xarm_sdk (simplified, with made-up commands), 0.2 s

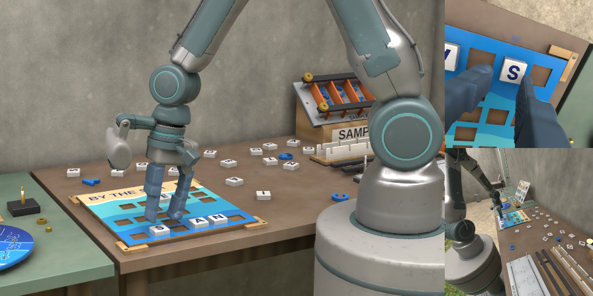R 361 306 45, 5 18 -98, 22 96 19, 32. Base. Camera -692 1089 528, 71 -65 -26, -67 -74 0
arm.set_servo_cartesian([361.2, 305.8, 44.6, 169.0, 0.6, 167.0])
arm.set_gripper_position(305)
base.move(0.0, 0.0, 0.0)

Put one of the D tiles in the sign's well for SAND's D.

arm.set_servo_cartesian([386.5, 274.7, 52.3, 169.0, 0.6, 170.5])
arm.set_gripper_position(352)
